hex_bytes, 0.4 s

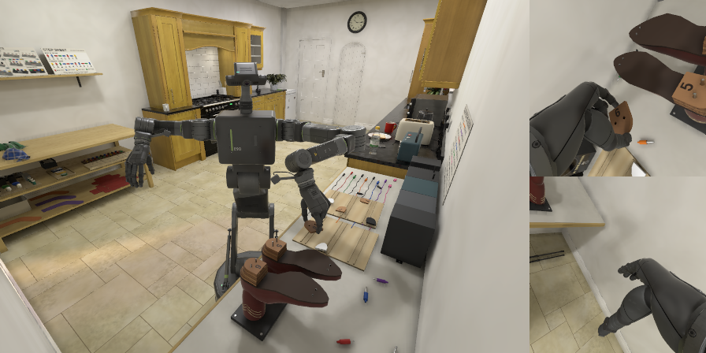R -501 452 917, 0 100 0, -3 0 -100, 96, tips 15 -12 123, 21 106 124, 4 106 125, -13 107 122, -28 104 102. L 159 511 672, 6 99 9, -47 -5 88, 35, tips 15 -12 124, 15 -79 125, 6 -45 63, -10 -42 56, -22 -42 51. Base. Camera 778, 0 44 90, 100 0 0

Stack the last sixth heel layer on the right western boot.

7F0809808800800800000800800800800800800800800800800800800800800800CE68D06EA7E37822EFCA8800800800800800800800800800800800800800800800800800800
